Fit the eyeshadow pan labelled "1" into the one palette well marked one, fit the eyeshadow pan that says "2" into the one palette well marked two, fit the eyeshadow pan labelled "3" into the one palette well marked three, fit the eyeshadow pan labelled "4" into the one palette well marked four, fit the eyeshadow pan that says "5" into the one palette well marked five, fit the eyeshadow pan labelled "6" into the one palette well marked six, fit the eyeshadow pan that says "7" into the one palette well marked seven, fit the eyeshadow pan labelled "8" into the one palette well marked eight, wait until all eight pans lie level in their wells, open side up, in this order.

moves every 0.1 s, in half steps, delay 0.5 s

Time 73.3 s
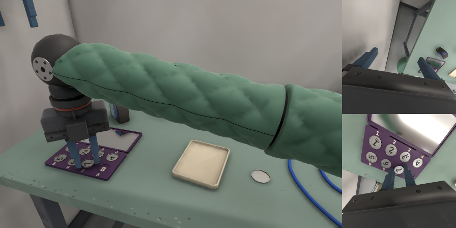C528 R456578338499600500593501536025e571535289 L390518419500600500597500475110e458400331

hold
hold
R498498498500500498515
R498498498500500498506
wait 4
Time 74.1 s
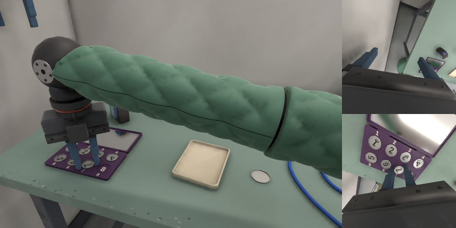C528 R456578338500600500593500536025e571535289 L390518419500600500597500475110e458400331

hold
hold
R500492500500500500509
R500486500
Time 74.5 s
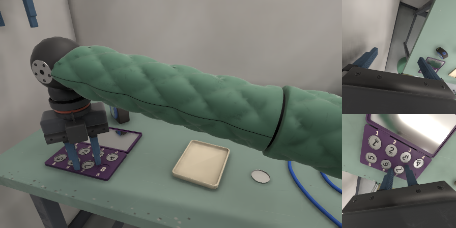C528 R456578338500600500593500536031e571535290 L390518419500600500597500475110e458400331

R501478508
R504472517
R511464531
R515458548500502500500e503470525
R521454565500504500500
R524456575500504500500
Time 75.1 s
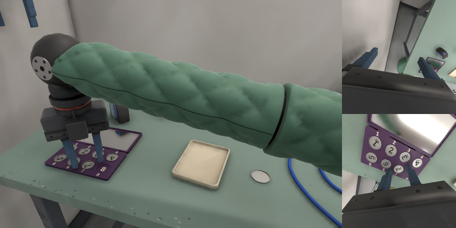C528 R456576339500600500593500536040e571534290 L390518419500600500597500475110e458400331

R528458586500504500500
R530462590500504500500
R532464594502504500500
R530470592502504500500
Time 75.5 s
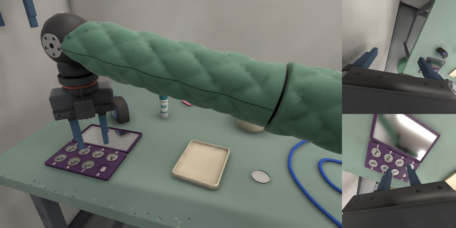C528 R460568349500600500594500535040e572528295 L390518419500600500597500475110e458400331

R531474596502504498500e482466534
R532482594500504498500e478468534
R531488598500506500500e472474533
R529500596502506500500e468482531
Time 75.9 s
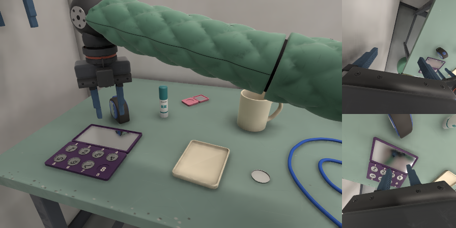C528 R466560368500600500595501532040e571521300 L390518419500600500597500475110e458400331

R532510594502504500500e464486530
R532518592502504500500e460486532
R530522592502504500500
R532528594502504498500
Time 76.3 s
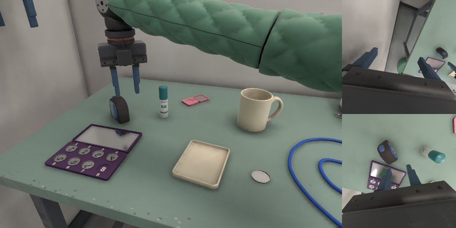C528 R473557389500600499596500528040e567514307 L390518419500600500597500475110e458400331

R530534594502504498500
R530534590502504500500
R532534590502504500500
R528532586502504498500
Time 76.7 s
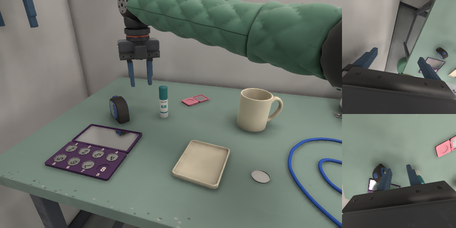C528 R480560410499600499597501525040e561511312 L390518419500600500597500475110e458400330

R525534579502504498500
R521534567502504498500
R517530548
R512524534
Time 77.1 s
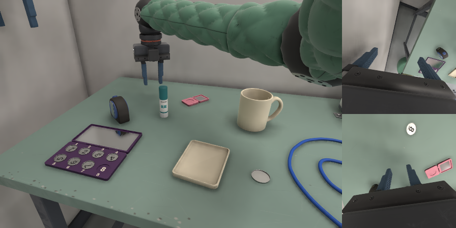C528 R487568430499600499597501523040e549509319 L389518419500600500597500475110e458400330

R508520519502502500500
R503514506
R500508500
R500504498
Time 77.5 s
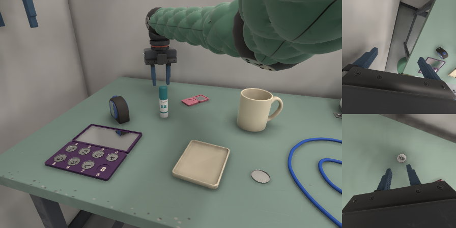C528 R492575445500600499598500520040e534506326 L389518419500600500597500475110e458400330

hold
hold
hold
R500496496500500500482
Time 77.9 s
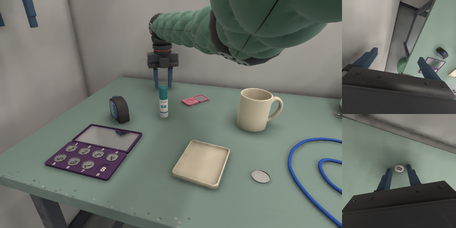C528 R493579449500600499598501519040e529505327 L389518419500600500597500475110e458400330

hold
hold
hold
R499492494
R499488494
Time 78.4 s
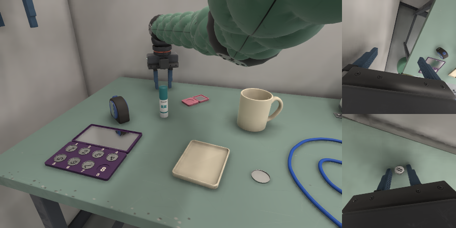C528 R493580449500600500598500519040e528505327 L389518419500600500597500475110e458400330

R499482490e483486508
R498472482
R494462467502498500500
R486458450
